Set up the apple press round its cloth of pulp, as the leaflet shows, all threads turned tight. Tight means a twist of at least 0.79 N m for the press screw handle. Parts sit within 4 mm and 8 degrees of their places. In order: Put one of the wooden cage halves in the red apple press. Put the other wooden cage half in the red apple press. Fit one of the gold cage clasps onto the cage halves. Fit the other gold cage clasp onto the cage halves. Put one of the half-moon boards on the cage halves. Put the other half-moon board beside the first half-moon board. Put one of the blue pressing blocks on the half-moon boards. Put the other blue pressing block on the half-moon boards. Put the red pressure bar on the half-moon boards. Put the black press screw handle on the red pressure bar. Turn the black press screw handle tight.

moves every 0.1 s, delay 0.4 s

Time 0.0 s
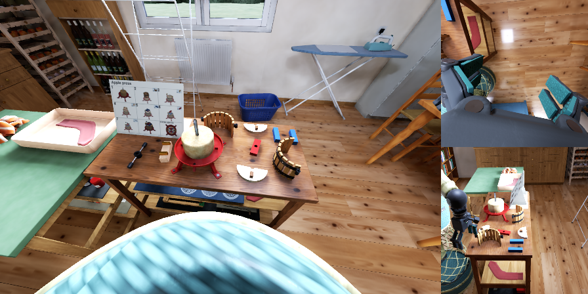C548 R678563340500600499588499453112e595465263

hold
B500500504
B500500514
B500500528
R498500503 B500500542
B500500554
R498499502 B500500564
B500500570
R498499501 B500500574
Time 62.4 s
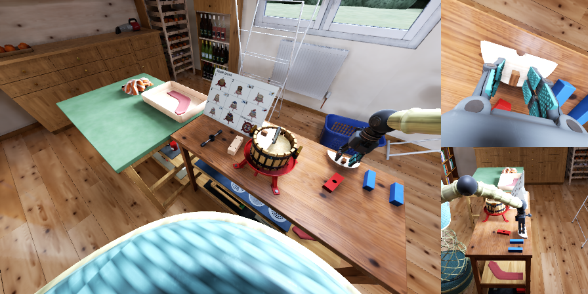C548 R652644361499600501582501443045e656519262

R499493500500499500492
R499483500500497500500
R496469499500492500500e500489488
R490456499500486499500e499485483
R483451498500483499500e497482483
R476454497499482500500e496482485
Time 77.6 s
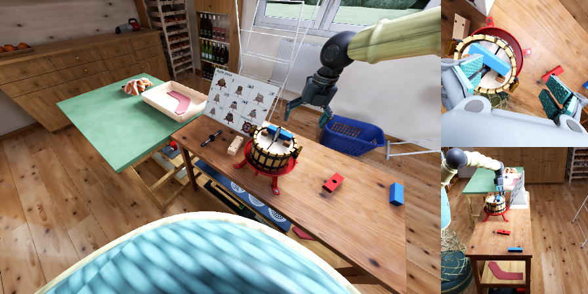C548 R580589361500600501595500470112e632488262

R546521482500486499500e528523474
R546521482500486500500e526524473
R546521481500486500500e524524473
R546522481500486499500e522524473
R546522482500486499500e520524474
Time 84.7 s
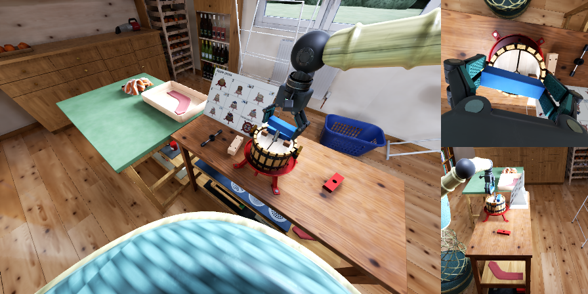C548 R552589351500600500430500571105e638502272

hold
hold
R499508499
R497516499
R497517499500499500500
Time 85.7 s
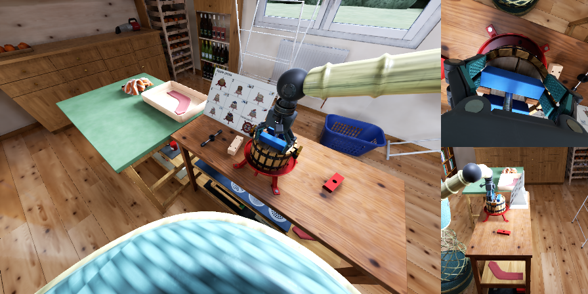C548 R550607350500600500421500562105e638509279

R500505500500501501510
hold
hold
hold
hold
hold
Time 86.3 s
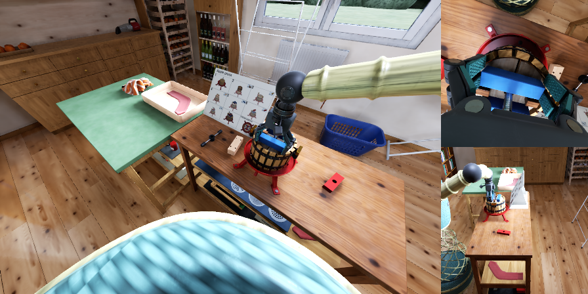C548 R550608351500600500421500562105e638509280

R500490500e502498497
R500478499e502494492
R503463498500501500500e502488485
R510455497500502500494e504485478
R523457495500503500500e512487469
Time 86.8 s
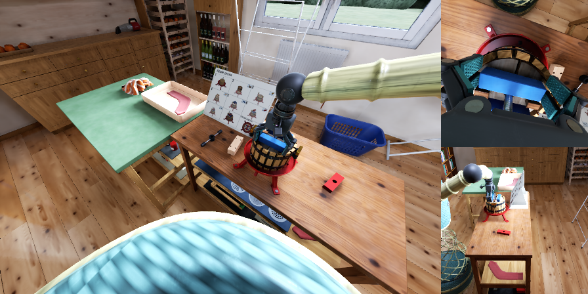C548 R550609350500600500422500562112e638510280

R536468491500504500483e519495465
R546483489500505500500e525503463
R551496488500504500490e527509463
R552506488499503500500e527514465
R551511488499503499492e525516467
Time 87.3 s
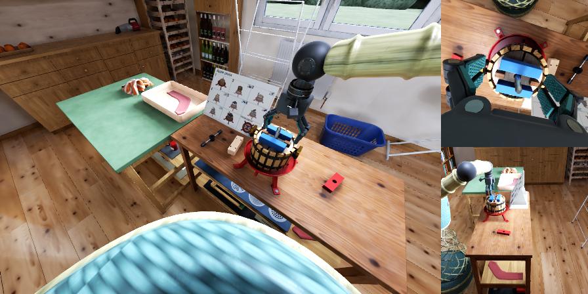C548 R555591349500600500423500564106e641504270

R551513488500503499500e524517467
R550513488500503499492e522518467
R550513488500503499500e520519468
R550514489500503499490e519519468
R549517489500503500500e517519470
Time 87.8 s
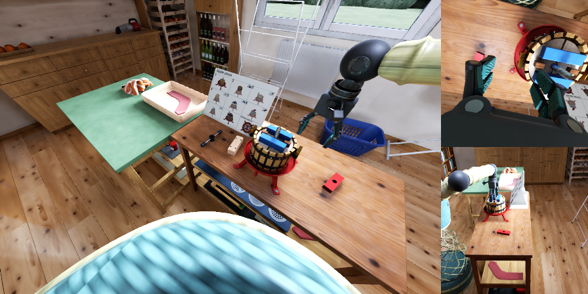C548 R584590343500600500429500570079e655509251

R547522489500504500493e515520473
R541529490500504499500e513522479
R536537492500504499500e512523484
R528544494500503499500e510522491
R520548495500503499500e508520497
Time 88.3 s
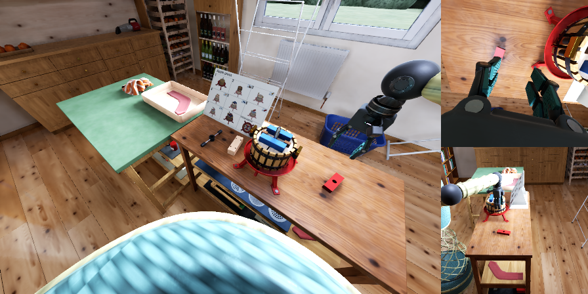C548 R609597337499600500432499573061e667520233

R511551497500503499500e506519504
R504550499500503500500e505518508
R501543500500503500500e504516509
R500532501
R499518500500501499500
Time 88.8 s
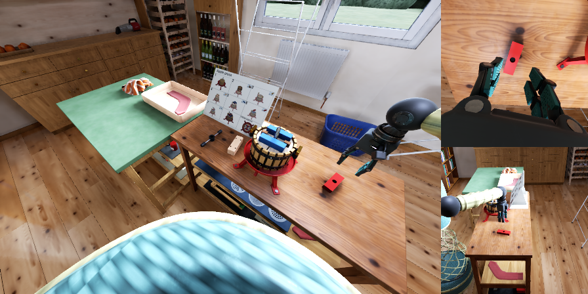C548 R626618333500600500437500578055e673532226

R499507500
hold
hold
hold
R498509499
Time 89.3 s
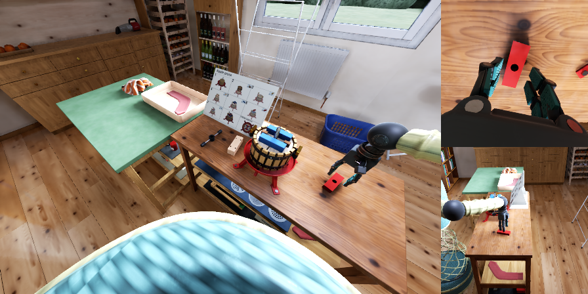C548 R628638333500600500441500580055e675539230

R497519498
R498524498e503511504
R499523498
R500517499
R499509500
hold
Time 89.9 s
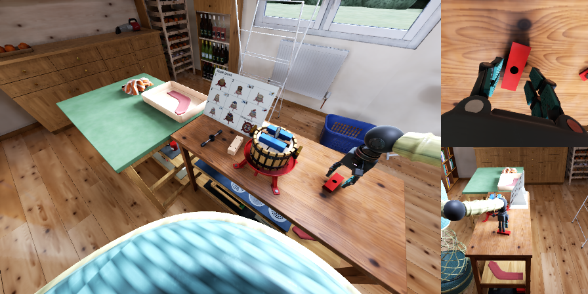C548 R627642333500600500441500580055e675540232

R499500500
R500500500
hold
hold
hold
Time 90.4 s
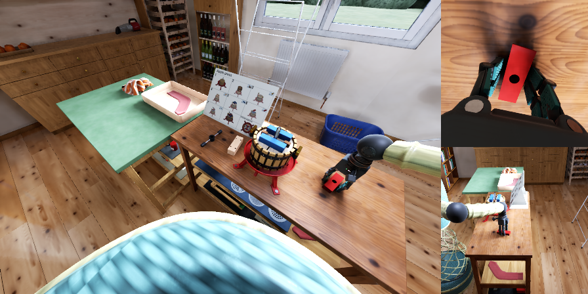C548 R627650332500600500440500580055e675544233

R499500500500500500475
hold
hold
R500499500
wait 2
R500494500
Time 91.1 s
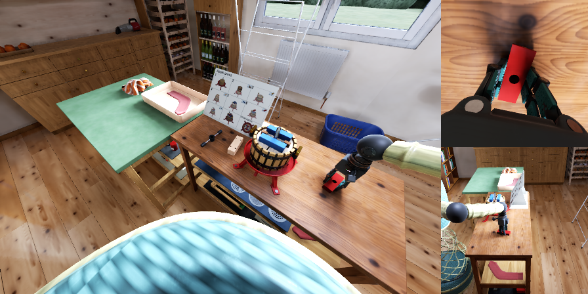C548 R627650332500600500440500580038e675544233

R499485500
R498470501501498500500
R496455501501497500500e498486487
R491446502500497500500e496483491
R487446504499497500500e494480498
R481450508499496500500e492478505
R475453511500496500500
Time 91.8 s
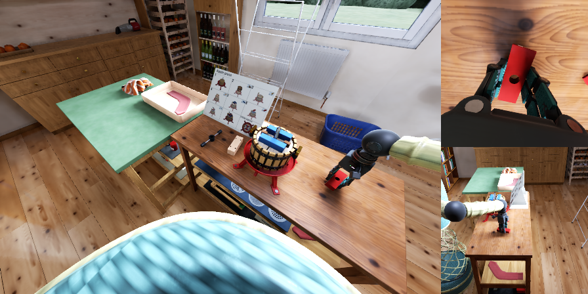C548 R627642332500600501439499579038e675541231

R469457512500496500500
R465461514500497500500
R461466515500497500500e486480525
R459470516500496500500
R458473516500496500500
